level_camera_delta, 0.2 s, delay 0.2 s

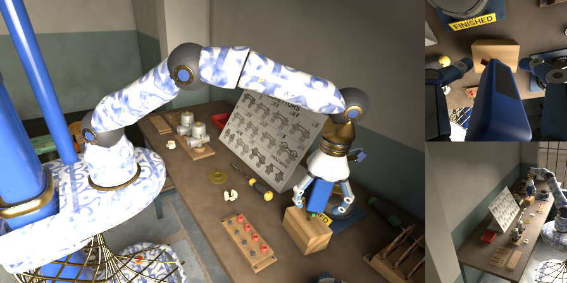R 270 423 419, 0 100 -1, -22 -1 -98, 79, tips 0 -48 147, 41 24 147, -42 24 147. Base. Camera 1410, 1 52 85, 100 -2 0

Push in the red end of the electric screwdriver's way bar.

R503488518466500509501t500500500i500500500m500500500 B500500500
